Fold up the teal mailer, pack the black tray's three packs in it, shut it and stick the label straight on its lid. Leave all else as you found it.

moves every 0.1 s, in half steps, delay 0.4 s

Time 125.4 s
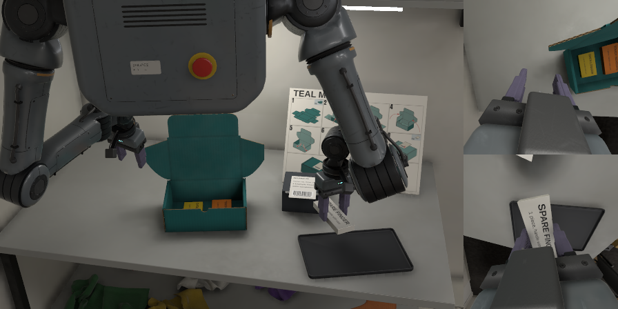C530 R558724560500600500592500539048e567645485 L423702598500592538590517460055e389651494

R427494559500464502500
R427494557500464500500e457512571
R421496551500464500500e453508561
R415498539500464500500e449506549
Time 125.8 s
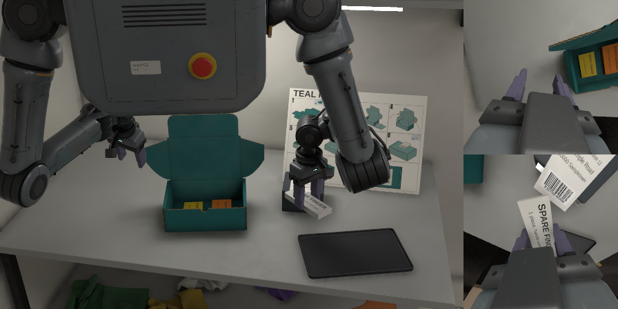C530 R543723573500600500578500563048e562650501 L423702598500592538590517460055e389651494

R410498525500464500500e442508527 L500500500
R400500515500466500500e442508513
R396502509500466500500e452504509
R398500509502466500500e464500519
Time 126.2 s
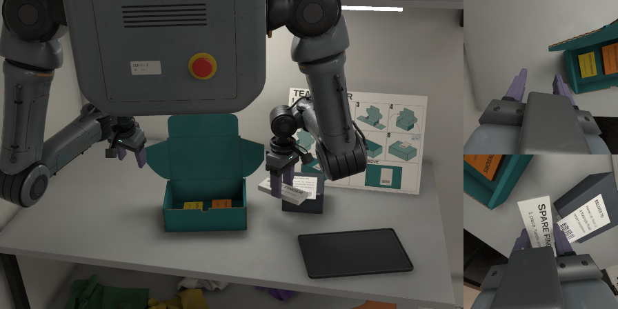C530 R526722585500600500557501582048e554652516 L423702598500592538590517460055e389651494

R398500507502466500500
R398500507500466502500
R396502507500466502500
R404502507500468500500
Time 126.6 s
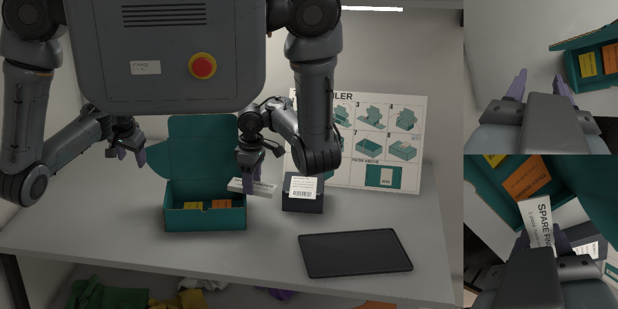C530 R504722590500600499533501595048e541654521 L423702598500592538590517460055e389651494

R442500503500480500500
hold
R502500498
hold
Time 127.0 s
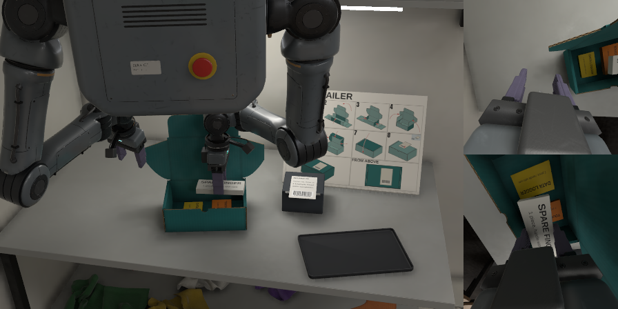C530 R482722591500600499507501600048e534652531 L423702598500592538590517460055e389651494

R500504500
R500526500
R500550500
R500560502
